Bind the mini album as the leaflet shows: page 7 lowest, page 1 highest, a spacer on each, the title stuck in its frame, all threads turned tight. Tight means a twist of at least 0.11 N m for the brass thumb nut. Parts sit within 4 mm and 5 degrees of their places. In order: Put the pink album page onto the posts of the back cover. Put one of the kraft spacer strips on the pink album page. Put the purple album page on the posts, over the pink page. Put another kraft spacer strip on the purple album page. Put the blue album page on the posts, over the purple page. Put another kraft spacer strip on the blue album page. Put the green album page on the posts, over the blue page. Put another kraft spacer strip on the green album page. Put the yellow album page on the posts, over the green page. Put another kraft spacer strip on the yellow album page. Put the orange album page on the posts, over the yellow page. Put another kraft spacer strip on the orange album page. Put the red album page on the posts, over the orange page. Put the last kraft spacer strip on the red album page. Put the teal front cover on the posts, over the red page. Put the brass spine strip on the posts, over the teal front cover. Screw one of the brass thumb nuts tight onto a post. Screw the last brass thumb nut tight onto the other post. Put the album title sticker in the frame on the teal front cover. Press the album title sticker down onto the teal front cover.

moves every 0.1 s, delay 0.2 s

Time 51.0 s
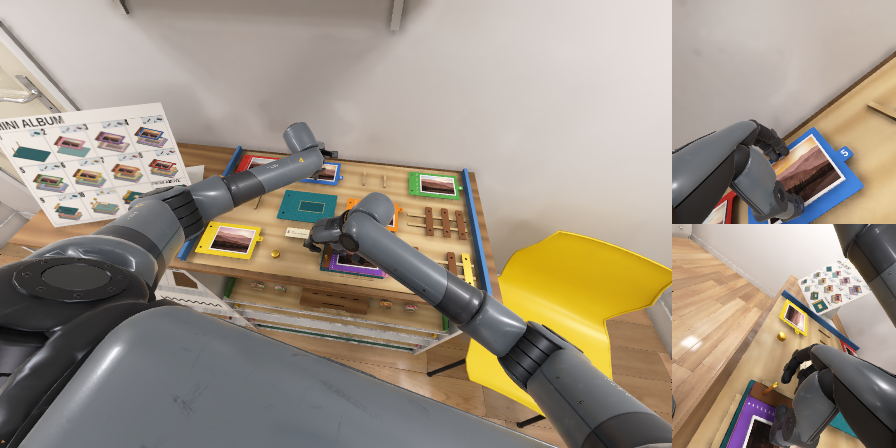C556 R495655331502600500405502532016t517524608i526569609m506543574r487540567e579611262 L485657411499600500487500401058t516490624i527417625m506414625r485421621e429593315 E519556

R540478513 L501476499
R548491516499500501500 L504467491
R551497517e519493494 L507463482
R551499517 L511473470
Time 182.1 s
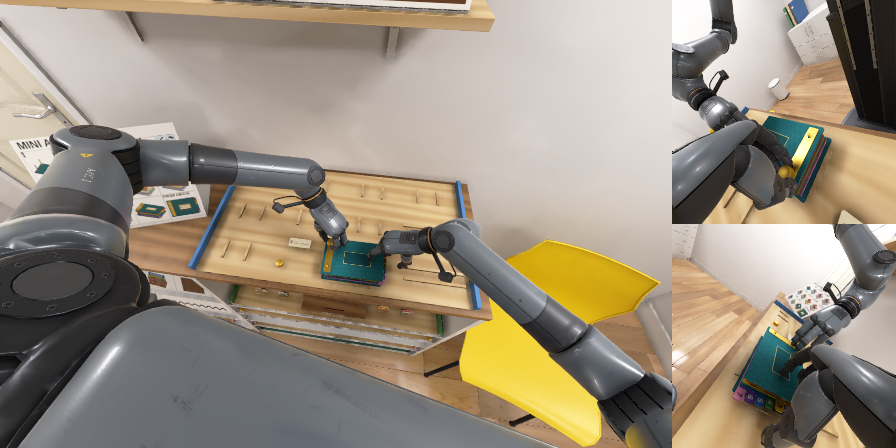C556 R535665328485599505406484530047t517503623i527589624m506544575r487540567e604604244 L497663342500600500427500568013t517468623i525438624m506438624r486457556e418569322 E519556

L501499500500546501500
L501498500499546501500e536501510
L500498500500547501500
L500499500500547501500
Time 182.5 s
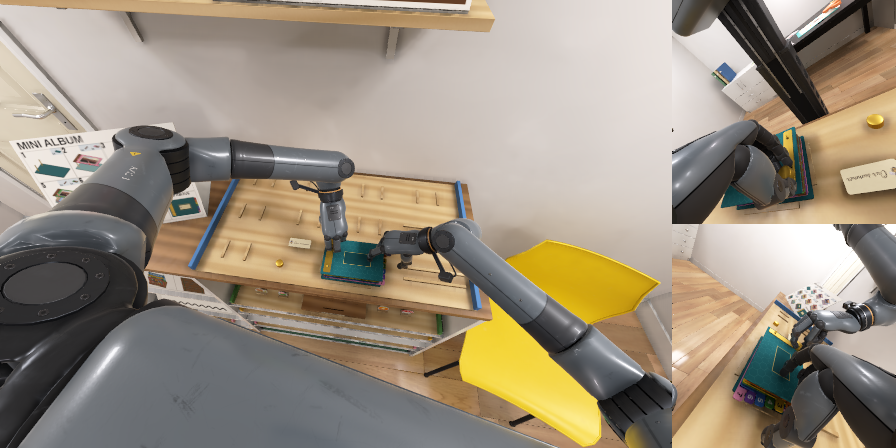C556 R535666328485599504406484530047t517503623i527589624m506544575r487540567e604604244 L497663342500600500487500599014t517468623i525438624m506438624r486457556e433572327 E519556

L501499500500546501500e528493506
L500499500500546501500
L500499500500546501500
L500499500500546501500e512491503
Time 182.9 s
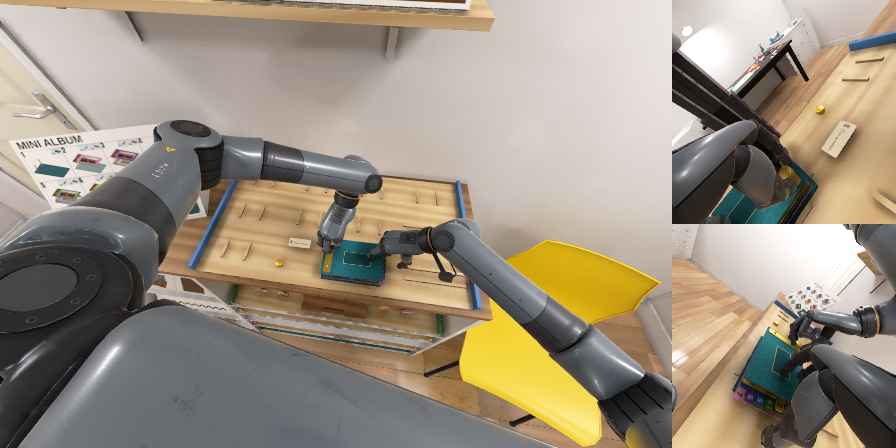C556 R535665328485599504406484530047t517503623i527590624m506544575r487540567e604604244 L497663343500600500554500584014t517469623i525438624m506439623r486457556e445571330 E519556

L500499500500546501500
L500499500500542500500
L500499500500525500500
hold
